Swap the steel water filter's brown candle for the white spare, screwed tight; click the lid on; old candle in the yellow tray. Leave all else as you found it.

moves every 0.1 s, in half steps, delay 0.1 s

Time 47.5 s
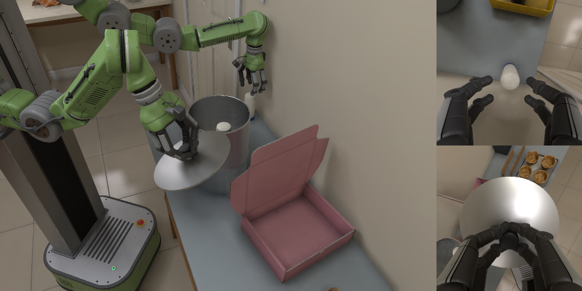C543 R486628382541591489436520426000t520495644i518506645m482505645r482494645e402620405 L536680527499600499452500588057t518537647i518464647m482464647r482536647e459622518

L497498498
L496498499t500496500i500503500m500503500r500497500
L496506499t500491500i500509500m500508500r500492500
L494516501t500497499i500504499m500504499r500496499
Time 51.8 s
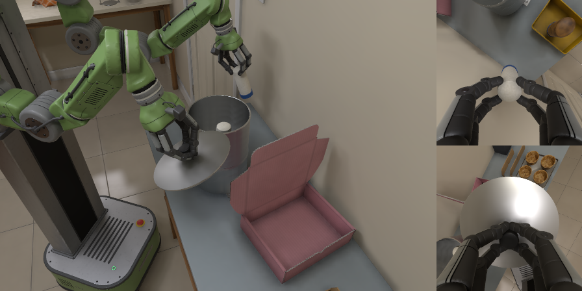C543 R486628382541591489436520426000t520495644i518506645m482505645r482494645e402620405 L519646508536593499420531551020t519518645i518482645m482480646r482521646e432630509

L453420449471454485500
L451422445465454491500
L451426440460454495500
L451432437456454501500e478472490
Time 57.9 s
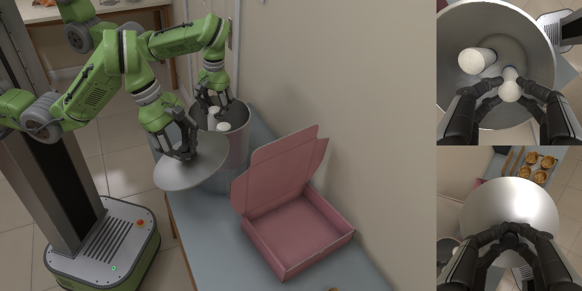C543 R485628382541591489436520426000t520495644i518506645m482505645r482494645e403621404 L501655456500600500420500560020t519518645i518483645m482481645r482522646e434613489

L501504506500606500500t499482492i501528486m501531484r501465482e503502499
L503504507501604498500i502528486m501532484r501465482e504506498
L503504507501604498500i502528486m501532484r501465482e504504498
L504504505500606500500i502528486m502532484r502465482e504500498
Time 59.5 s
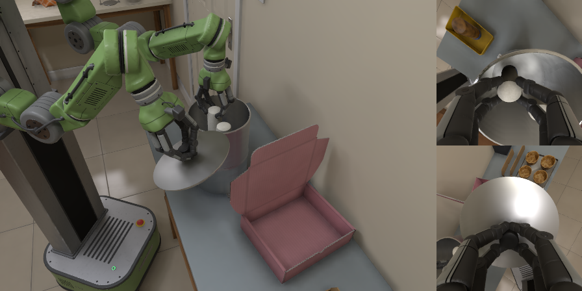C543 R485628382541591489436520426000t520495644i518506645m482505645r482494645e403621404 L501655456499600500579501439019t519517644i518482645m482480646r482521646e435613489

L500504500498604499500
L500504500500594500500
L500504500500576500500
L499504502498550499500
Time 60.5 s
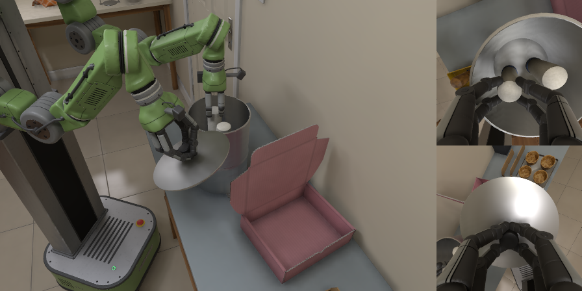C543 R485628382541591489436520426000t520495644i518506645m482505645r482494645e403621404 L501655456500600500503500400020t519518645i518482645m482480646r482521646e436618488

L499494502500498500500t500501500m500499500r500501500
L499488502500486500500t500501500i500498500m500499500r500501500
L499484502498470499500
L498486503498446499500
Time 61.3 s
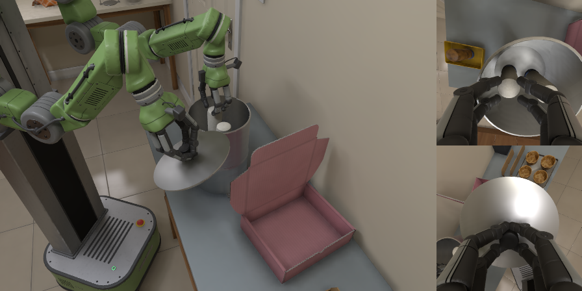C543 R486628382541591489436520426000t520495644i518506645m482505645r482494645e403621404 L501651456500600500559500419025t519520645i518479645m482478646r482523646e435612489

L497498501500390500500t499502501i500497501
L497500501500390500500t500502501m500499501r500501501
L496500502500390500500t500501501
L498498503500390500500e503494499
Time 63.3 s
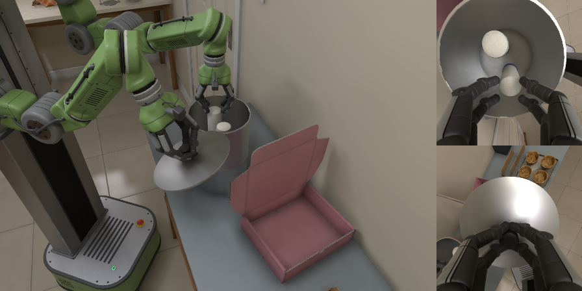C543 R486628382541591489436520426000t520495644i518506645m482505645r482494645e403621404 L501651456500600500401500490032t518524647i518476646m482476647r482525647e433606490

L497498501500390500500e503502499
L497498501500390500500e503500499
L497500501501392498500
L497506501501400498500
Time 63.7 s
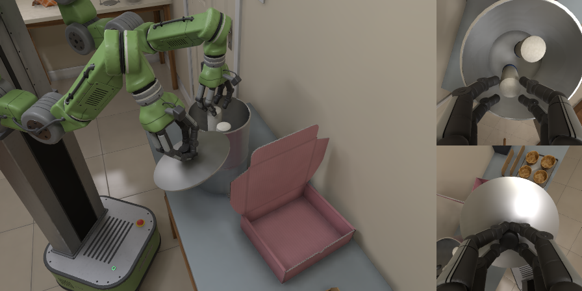C543 R486628382541591489436520426000t520495644i518506645m482505645r482494645e403621404 L501652456500600500450500414032t518524647i518476646m482476647r482525647e433605490

L497512501500412500500
L496514502498434499500
L498512503498458499500
L498506503500480500500
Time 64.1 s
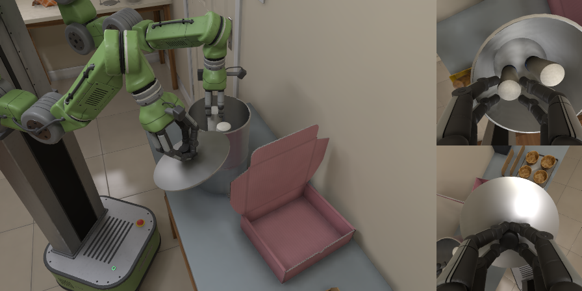C543 R486628382541591489436520426000t520495644i518506645m482505645r482494645e403621404 L501654456500600500506500400032t518524647i518476646m482477647r482525647e432603490

Lm500498500
hold
hold
Lt500495500i500505500m500499500
Li500510500m500499500
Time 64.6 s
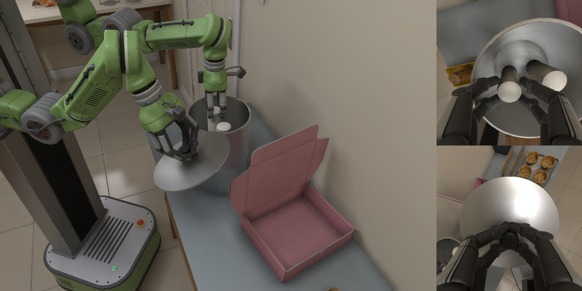C543 R486628382541591489436520426000t520495644i518506645m482505645r482494645e403621404 L501655456500600500511500401032t518524647i518476646m482477646r482525647e432603490

Lt500495500m500499500
Li500504500
Lt500494498i500505498m500507498r500492498
Lt500485494i500519492m500520493r500478492
Lt500477489i500531484m500532485r500466485
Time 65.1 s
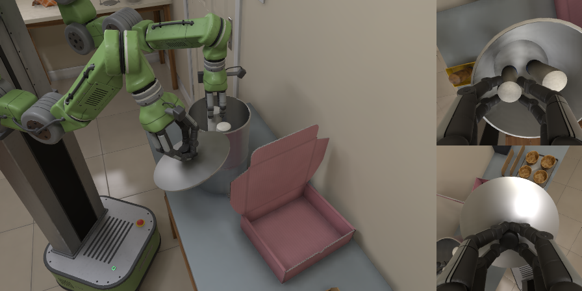C543 R486628382541591489436520426000t520495644i518506645m482505645r482494645e403621404 L501655456500600500511500401021t518519647i518482647m482478646r482524647e432603490

L497500501t500476488i500533482m500534483r500464483
L497500501500512500500
L497500501500536500500t499481491i500529484m500529486r500469485
L497500501498562499500t499479490i500532482m500532484r500466483
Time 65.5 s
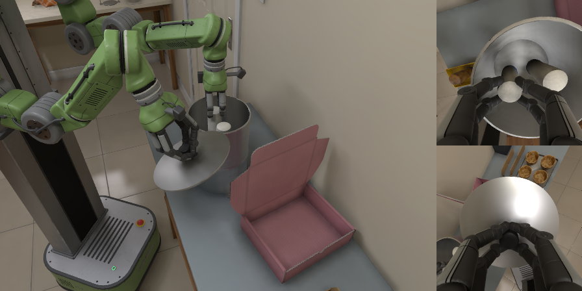C543 R485628382541591489436520426000t520495644i518506645m482505645r482494645e403621404 L501655456500600500504500400017t519516645i518484646m482480645r482522646e432604490

L497500501498586499500t499482492i500529485m500529487r500469486
L497500501500600500500t499485494i500525488m500524490r500473489
L498500503500604500500t499482492i500528486m500528488r500470487
L498500503500604500500t499480490i500531483m500531485r500467484
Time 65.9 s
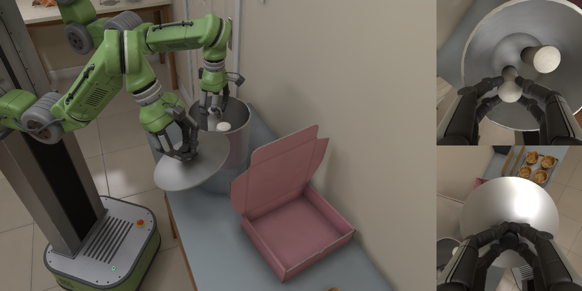C543 R486628382541591489436520426000t520495644i518506645m482505645r482494645e403621404 L501655456500600500450500414017t519516645i518484646m482480645r482522646e432606490

L498500503500602500500t499479490i500532482m500532484r500465483
L498500503500604500500
L498500506500604500500
L498500506500604500500
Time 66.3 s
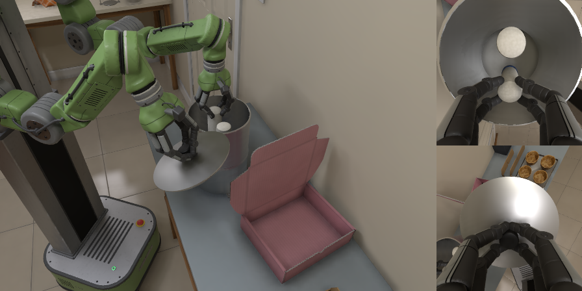C543 R485628382541591489436520426000t520495644i518506645m482505645r482494645e403621404 L501655456500600500403500475017t519516645i518484646m482480645r482522646e433609489

L498500506500604500500
L500500507500604500500
L501500506502604501500e508504498
L503500507502604501500
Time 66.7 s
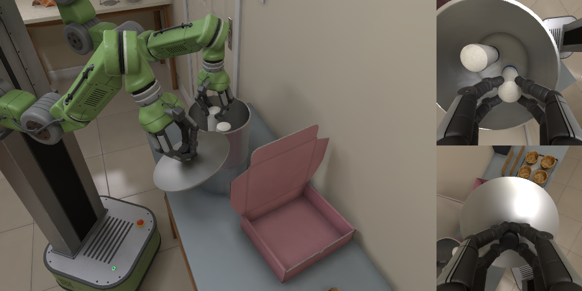C543 R485628382541591489436520426000t520495644i518506645m482505645r482494645e403621404 L500655456501600500414501551017t520516645i518484646m482480645r482522646e433613489

L503500507500604500500e507502497
L503500507500604500500e504498498
L504500505500602500500
L504500505500602500500e505502496
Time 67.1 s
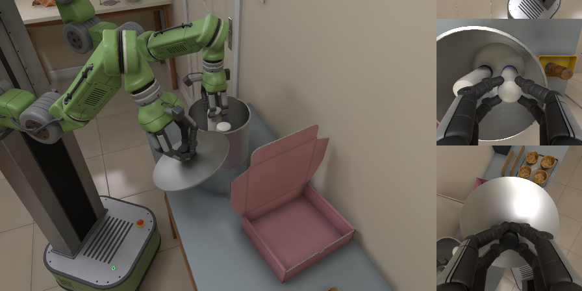C543 R485628382541591489436520426000t520495644i518506645m482505645r482494645e403621404 L500655456500600500477500597017t520516645i518484646m482480645r482522646e434614489

L504500505501604498500e503496499
L505500503501604498500i501533481m501532484r501466483
L505500503501604498500
L505500503500604500500
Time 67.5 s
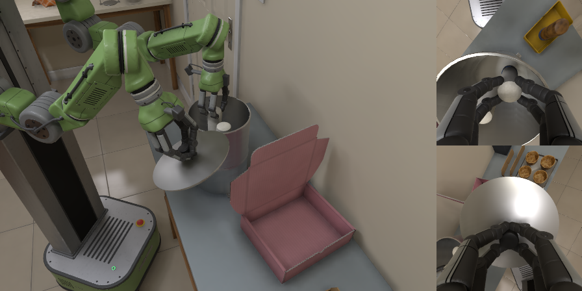C543 R485628382541591489436520426000t520495644i518506645m482505645r482494645e403621404 L500655456500600500552500585017t520516645i518483646m482480645r482522646e434614489

L506500502500604500500t498480491i501533482m501532484r501466484
L504500501501602498500i501533481m501532484r501466484
L504500501499602497500i501533481m501532484r501466484
L503500499499604497500i501534481m501532484r501467484
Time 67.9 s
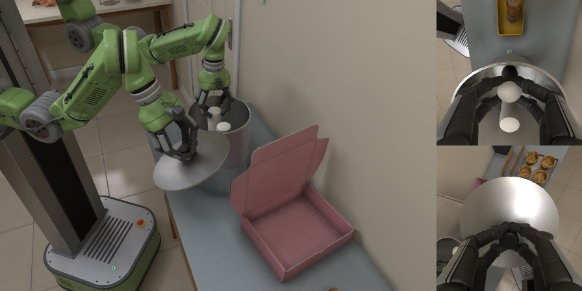C543 R485628382541591489436520426000t520495644i518506645m482505645r482494645e403621404 L500655457499600500597501523017t519516645i518483646m482480645r482521646e435617489

L503500499501604498500i501534481m501533484r501467484
L501500498500604500500i501534481m501533484r501467484
L500500500498602499500i501534480m501533484r501467484
L500500500498604499500i501534480m501533484r501467484
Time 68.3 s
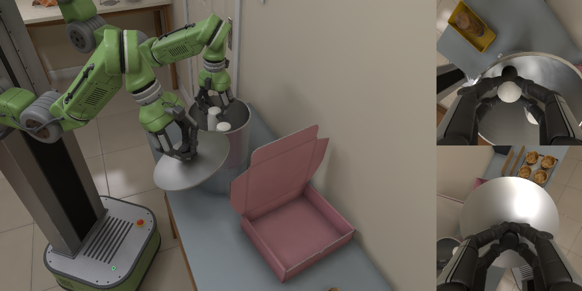C543 R485628382541591489436520426000t520495644i518506645m482505645r482494645e403621404 L501655457499600501585501447017t519516645i518483646m482480645r482521646e436620488

L500500500498604499500i501534480m502533484r502467484
L498500499498594499500i501534481m502533484r502467484
L497500501498574499500i502534481m502533484r502467484
L499500502498548499500i502534481m502533484r502466484
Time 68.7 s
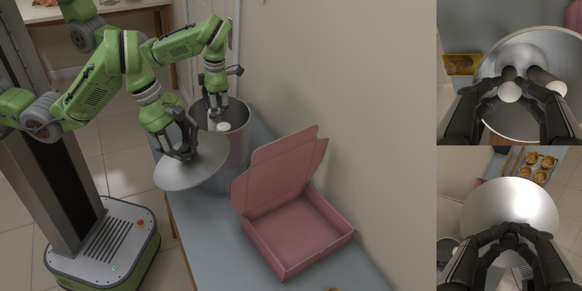C543 R486628382541591489436520426000t520495644i518506645m482505645r482494645e402621405 L501655456500600500518500402017t519516645i518483646m482480645r482521646e436620488

Li502534481m502532484r502466484
L499500502500504500500i502534481m502532484r502466484
Li502534481m502533484r502466484
Li502534481m502533484r502466484
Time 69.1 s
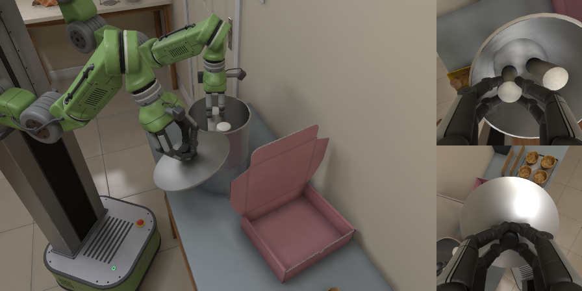C543 R485628382541591489436520426000t520495644i518506645m482505645r482494645e402621405 L501655456500600500503500400017t519516645i518483646m482480645r482522646e436620488

L499498502t499490496i501518492m501518494r501482494
L497496501t500499500i500501500m500501500r500499500
Lt500501500i500499500m500499500r500501500
L497494501t500501500i500498500m500499500r500501500
L496492502498492499500t500502500i500498500m500499500r500501500
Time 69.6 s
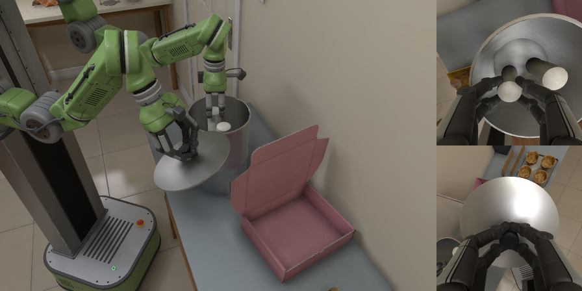C543 R486628382541591489436520426000t520495644i518506645m482505645r482494645e402621405 L501655456500600500503500400020t519517646i518482646m482478646r482523646e436620488

L496488502498480499500t500502500i500498500m500498500r500502500
L496484502500458500500t500502499i500498499m500498499
L497484501500432500500m500498499
L497488501500412500500t499503500i500497500m500499500r500499500
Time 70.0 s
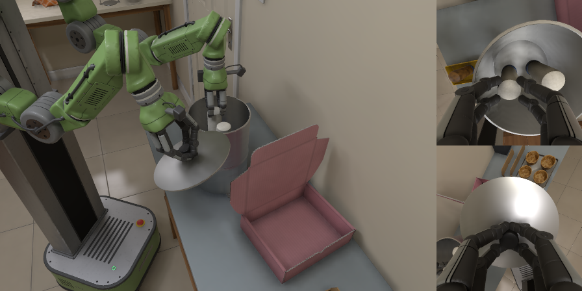C543 R486628382541591489436520426000t520495644i518506645m482505645r482494645e402621405 L501653456500600500527500404025t519520646i518479646m482476646r482525646e436616488

L497492501500398500500t499503501i500497501m500500501
L499496502500392500500t499503501i500497501
L499498502500392500500t500502501
L497498501500392500500
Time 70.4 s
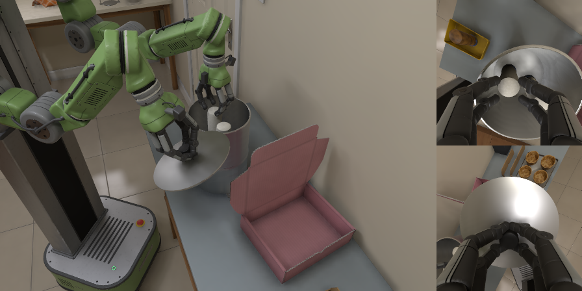C543 R486628382541591489436520426000t520495644i518506645m482505645r482494645e402621405 L501652456500600500581500441030t518523646i518477646m482475646r482524646e435612489

L497498501500390500500t500501500
L496498502500390500500
L496498502500390500500
L497498501500392500500e504494498
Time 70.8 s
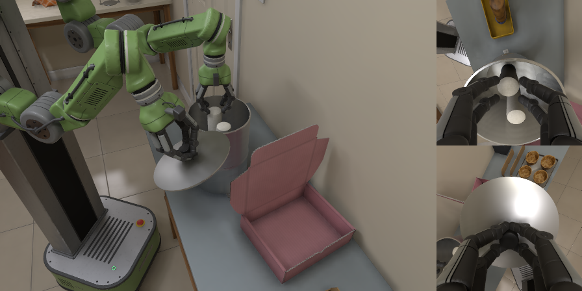C543 R486628382541591489436520426000t520495644i518506645m482505645r482494645e402621405 L501652456500600500595500531032t519524646i518476647m482476646r482524646e433606490

L499498502500392500500e507506497
L499498502500390500500e504504498
L497498501500390500500e504498498
L497500501500390500500e504500498
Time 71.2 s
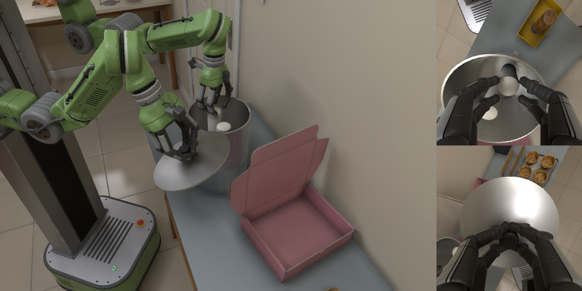C543 R486628382541591489436520426000t520495644i518506645m482505645r482494645e403621404 L501651456500600500551500586032t518524646i518476647m482476646r482524646e433607490

L497498501500390500500e504502498
L497498501500390500500
L497498501500390500500e503494499
L498498503500390500500e503502499
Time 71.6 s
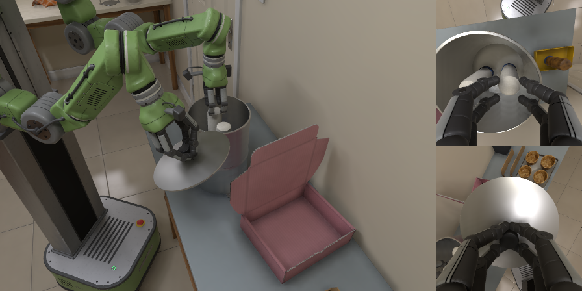C543 R485628382541591489436520426000t520495644i518506645m482505645r482494645e403621404 L501651456500600500470500595032t518524646i518476647m482476646r482524646e433606490

L498498503500392500500e503502499
L497498501498390499500e503500499
L497500501498390499500e503502499
Re503498499 L497500501500390500500e504504498
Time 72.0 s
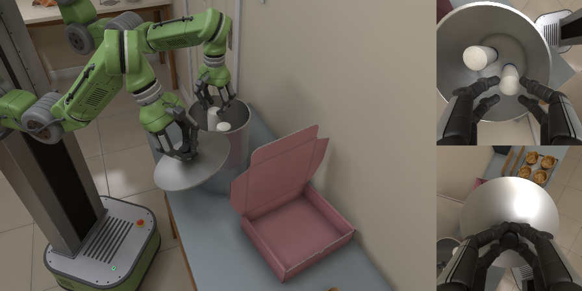C543 R486628382541591489436520426000t520495644i518506645m482505645r482494645e403621404 L501651456500600500405500532032t518524646i518476647m482476646r482524646e433606490

L497498501500390500500e504500498
L497498501500390500500e503498499
L498500503500390500500e503500499
L498500503500390500500e504502498
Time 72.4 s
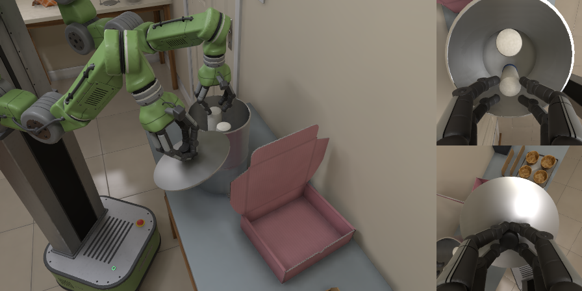C543 R486628382541591489436520426000t520495644i518506645m482505645r482494645e403621404 L501651456500600500413500451032t518524646i518476647m482476646r482524646e433606490

L497498501500390500500e503496499
L497502501500396500500e501498498
L497510501501406498500e500502500
L496514502501424498500e500506500
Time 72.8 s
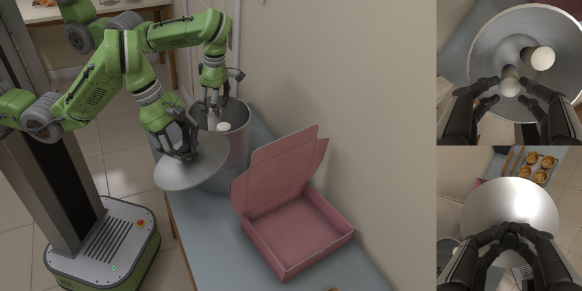C543 R486628382541591489436520426000t520495644i518506645m482505645r482494645e403621404 L501652456500600500475500403032t518524646i518476647m482476646r482524646e433606490

L497512501500446500500e499498502
Re501500498 L499510502500470500500e499490502
L499504502498488499500m500499500
Lm500498500
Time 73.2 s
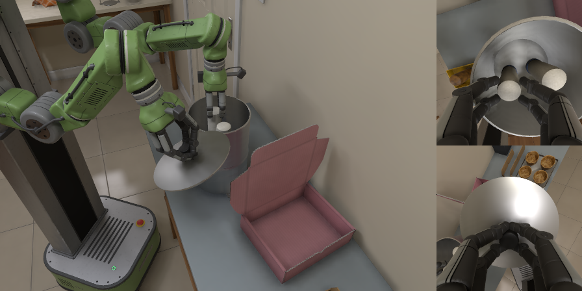C543 R486628382541591489436520426000t520495644i518506645m482505645r482494645e402621405 L501655456500600500509500400032t518524646i518476647m482477646r482524646e432605490

L496500502
hold
Lt500495500i500505500m500499500r500495500
L496502502500500500500t500490500i500510500r500490500
L496502502500512500500t500492497i500513496m500512496r500488496
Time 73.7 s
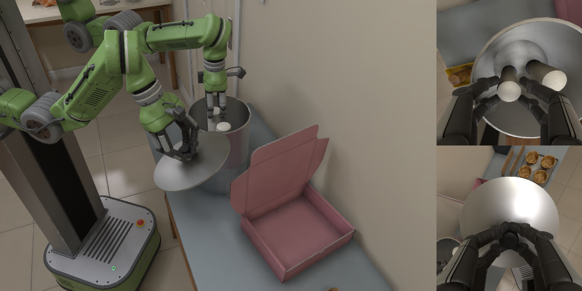C543 R486628382541591489436520426000t520495644i518506645m482505645r482494645e402621405 L501655456500600500510500401028t518522646i518478647m482477646r482523647e432605490

L496502502500536500500t500483492i500527487m500530488r500471487
L498502503500562500500t500473483i500542472m500546473r500456472e504520498
L498500503498586499500t500471483i500543470m500547470r500452468
L497500501498600499500i500543470
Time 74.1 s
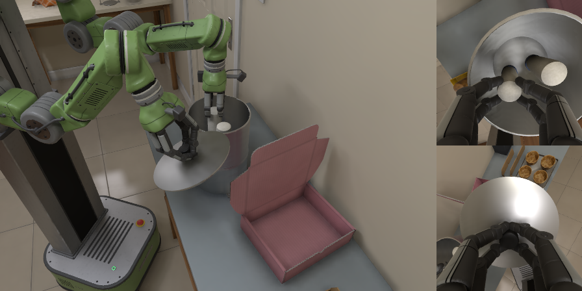C543 R485628382541591489436520426000t520495644i518506645m482505645r482494645e403621404 L501655456500600500485500401018t519516644i518483646m482480645r482521646e433606490

L497500501500604500500m500545471r500452468
L498500503500604500500
L498500503498602499500t499474485
L498500503497602501500
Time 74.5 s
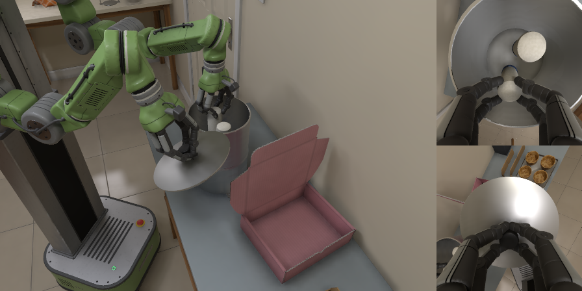C543 R486628382541591489436520426000t520495644i518506645m482505645r482494645e403621404 L501655456500600501420501440016t520515644i518483646m482480645r482521646e433610489

L499500504499602502500
L499500504500604500500e504506501
L498500506500604500500
L499500504499602502500
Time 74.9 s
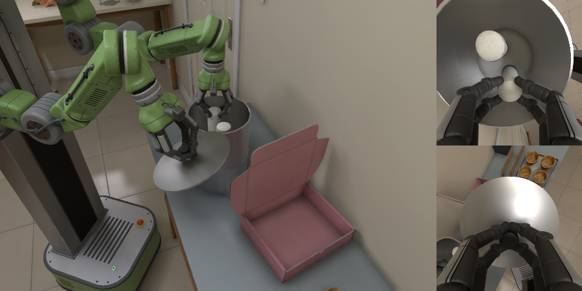C543 R485628382541591489436520426000t520495644i518506645m482505645r482494645e403621404 L501655456501600500403501524016t520515644i518483646m482480645r482521646e433614489

L501500506499602502500e507500497
L501500506500604500500e504494498
L501500506500604500500
L501500506502602501500
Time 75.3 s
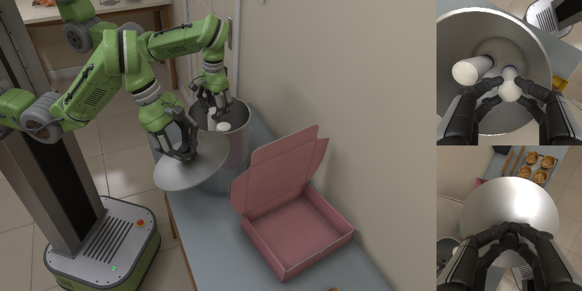C543 R485628382541591489436520426000t520495644i518506645m482505645r482494645e403621404 L500655456501600500440500580016t520515644i518483646m482481645r482521646e433614489

L504500505502602501500
L504500505502602501500t498475486i501543469m501545470r501452467
L504500505500602500500
L504500505500602500500
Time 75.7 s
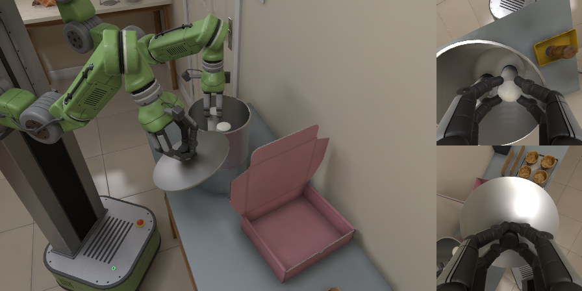C543 R485628382541591489436520426000t520495644i518506645m482505645r482494645e403621404 L500655456500600500514500599016t520515644i518483646m482481645r482521646e434617489

L503500502503604499500
L503500502503604499500
L503500502501602498500
L503500502501602498500
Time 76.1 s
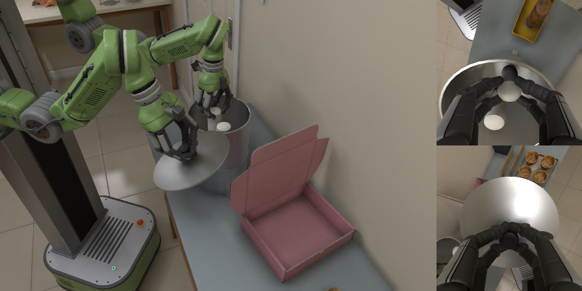C543 R485628382541591489436520426000t520495644i518506645m482505645r482494645e403621404 L500655456500600499580501560017t520515644i518483646m482480645r482521646e436620488

L504500501501602498500
L503500499501602498500
L503500499501602498500
L503500499501604498500
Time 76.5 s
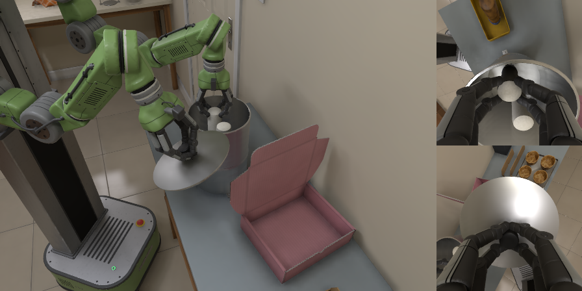C543 R485628382541591489436520426000t520495644i518506645m482505645r482494645e403621404 L500656457499600500599501487017t519515644i518483646m482480645r482521646e436621488

L500500500499604497500t498476487i501544469m501546470r501452468
L500500500499596497500i501544468m501546469r501452467
L500500500499584497500i501544469m501545469r501452467
L500500500499568497500i501544469m501546469r501452467
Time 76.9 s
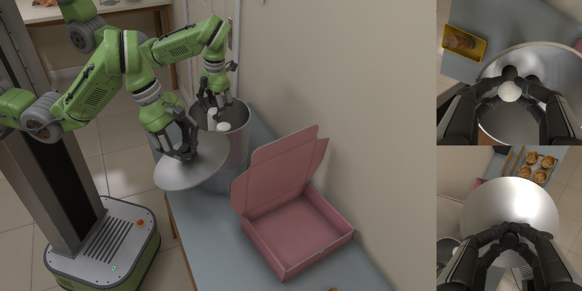C543 R485628382541591489436520426000t520495644i518506645m482505645r482494645e403621404 L501656457499600500562501421017t519515644i518483646m482480645r482521646e436620488

L500500500499552497500i501544469m501545469r501452467
L498500499498540499500i501544468m501545469r501452467
L498500499498532499500i501544468m501545469r501452467
L497500501498526499500i501544468m501545469r501452467
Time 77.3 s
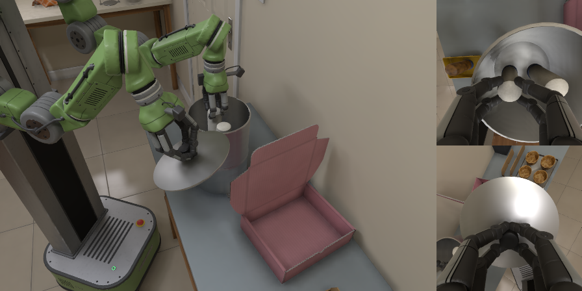C543 R485628382541591489436520426000t520495644i518506645m482505645r482494645e403621404 L501656456499600501521501402017t519515644i518483646m482480645r482521646e436620488

L497500501498522499500i501544468m501545469r501452467
L499500502498518499500i501544468m501545469r501452466
Lt498474484i500543470m500545470r500453469
hold
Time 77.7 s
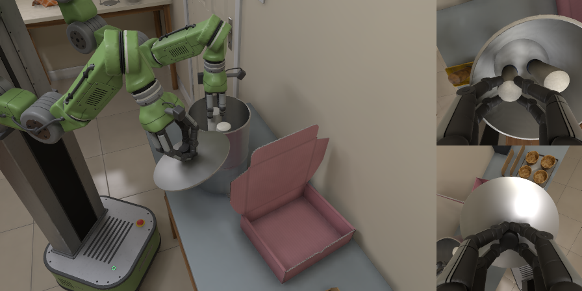C543 R485628382541591489436520426000t520495644i518506645m482505645r482494645e403621404 L501656456499600501510501401016t521514644i518483646m482481645r482521646e436620488

L500500500
hold
L500500500499506497500
L500500500499508497500
L500500500498510499500
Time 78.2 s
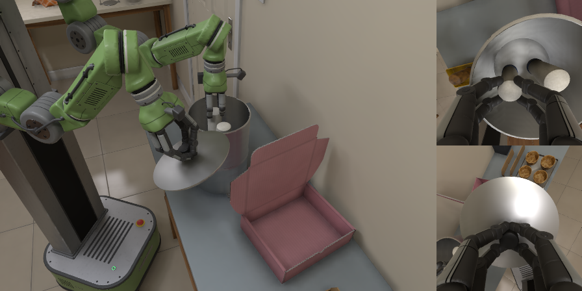C543 R485628382541591489436520426000t520495644i518506645m482505645r482494645e403621404 L501656456499600501508501400016t521514643i518483646m482482645r482521646e436620488

L500500500498510499500
hold
hold
L500498500t497475485m500543471r500454470
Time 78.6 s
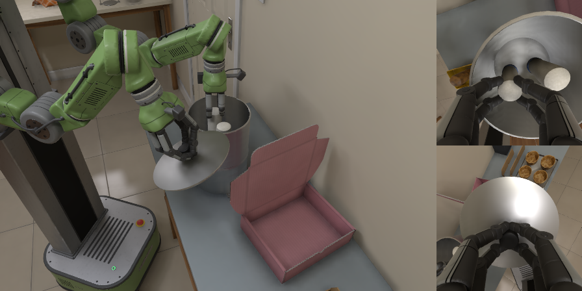C543 R485628382541591489436520426000t520495644i518506645m482505645r482494645e403621404 L500656457499600501506501400015t522514643i518483646m482482645r482521646e436620488

L500496500t497482491i500534481m500534481r500463480
L500494500t498497499i500512495m500512495r500485494
L500492500t498510503i500494501m500494501r500502500
L500484500498496496500t498512503i500491501m500492501r500505500
L500472500499486497500t497513503i500490501m500491502r500505501
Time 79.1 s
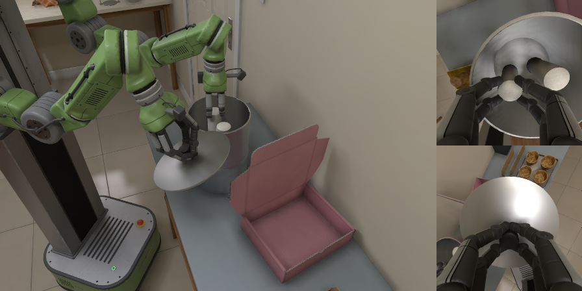C543 R486628382541591489436520426000t520495644i518506645m482505645r482494645e403621404 L501655456500600500507500400025t520521645i518479646m482479646r482523646e436619488

L497464501498474499500i500494501m500493501r500505501
L497460501498468499500t499501500i500498500m500498500r500502500
L501458506497466498500r500499500
R498498503e503502499 L508460510495464497500i500501500r500499500e503464507
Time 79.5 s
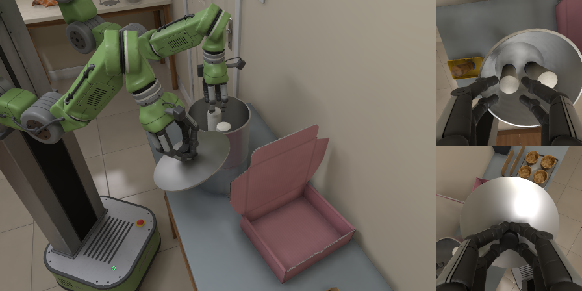C543 R485628382541591489436520426000t520495644i518506645m482505645r482494645e403621404 L501646457501600499529499404037t519527646i518474647m482473646r482526647e436612489

R503498521499496504500e503504499 L516472516492464494500m500501500e502482511
R511498541497492508500 L521482522490466490500e502504516
R518502563498486513500 L523490527488466489500
R521502580498482518500 L521492526487466491500
